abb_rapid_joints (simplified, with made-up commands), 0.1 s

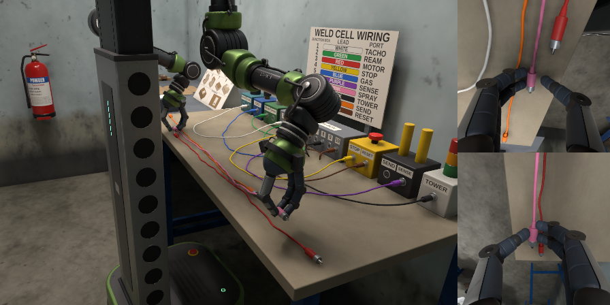R joints 88 -5 90 -40 -88 -86, 21 -566 70, 0 0 -100, 100 0 0, 7, tips 0 -14 144, 12 11 145, -12 10 146. L joints -4 -36 103 3 -107 4, 117 213 18, 0 0 -100, -100 0 0, 21, tips 0 20 145, 12 -19 146, -12 -19 147. Torso joints 813. Base. Camera -402 -1035 436, 49 79 -37, 85 -52 2
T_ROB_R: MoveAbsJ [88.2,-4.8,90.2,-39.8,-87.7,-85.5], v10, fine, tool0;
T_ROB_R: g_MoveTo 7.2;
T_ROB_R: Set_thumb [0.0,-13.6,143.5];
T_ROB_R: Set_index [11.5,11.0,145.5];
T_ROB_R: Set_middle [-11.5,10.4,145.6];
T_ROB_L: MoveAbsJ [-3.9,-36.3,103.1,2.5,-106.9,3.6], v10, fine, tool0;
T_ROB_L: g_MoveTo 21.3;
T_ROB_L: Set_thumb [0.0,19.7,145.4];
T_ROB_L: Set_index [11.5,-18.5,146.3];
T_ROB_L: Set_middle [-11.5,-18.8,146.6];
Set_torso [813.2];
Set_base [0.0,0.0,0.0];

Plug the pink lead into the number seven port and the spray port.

T_ROB_R: g_MoveTo 0.2;
T_ROB_R: Set_thumb [0.0,3.8,135.2];
T_ROB_R: Set_index [11.5,-3.2,139.3];
T_ROB_R: Set_middle [-11.5,-3.7,139.4];
T_ROB_L: MoveAbsJ [-4.1,-35.7,101.4,2.7,-105.8,3.8], v80, fine, tool0;
T_ROB_L: g_MoveTo 21.4;
T_ROB_L: Set_thumb [0.0,19.8,145.3];
T_ROB_L: Set_index [11.5,-18.6,146.3];
T_ROB_L: Set_middle [-11.5,-18.9,146.5];
